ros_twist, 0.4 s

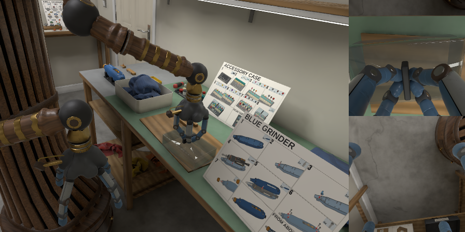R 503 -304 56, 0 0 -100, 0 100 0, 195, tips 0 -110 179, 109 0 179, 0 109 179, -109 0 179. L 718 85 84, 0 0 -100, -98 -17 0, 12, tips 0 15 178, 16 -4 177, 2 -16 177, -14 3 176. Base. Camera 903 -734 663, -26 83 -50, 94 34 7

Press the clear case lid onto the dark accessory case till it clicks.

right_twist: {linear: {x: 0.000, y: 0.000, z: 0.000}, angular: {x: 0.00, y: 0.00, z: 0.00}}
right_gripper: {position: 0.195}
right_thumb: {thumb_x: 0.000, thumb_y: 0.000, thumb_z: 0.000}
right_index: {index_x: 0.000, index_y: 0.000, index_z: 0.000}
right_middle: {middle_x: 0.000, middle_y: 0.000, middle_z: 0.000}
right_ring: {ring_x: 0.000, ring_y: 0.000, ring_z: 0.000}
left_twist: {linear: {x: 0.014, y: 0.065, z: 0.087}, angular: {x: 0.00, y: 0.00, z: 0.00}}
left_gripper: {position: 0.000}
left_thumb: {thumb_x: 0.000, thumb_y: -0.003, thumb_z: -0.001}
left_index: {index_x: -0.002, index_y: 0.006, index_z: 0.000}
left_middle: {middle_x: -0.003, middle_y: 0.001, middle_z: -0.001}
left_ring: {ring_x: -0.002, ring_y: -0.006, ring_z: 0.001}
cmd_vel: {linear: {x: 0.000, y: 0.000}, angular: {z: 0.000}}
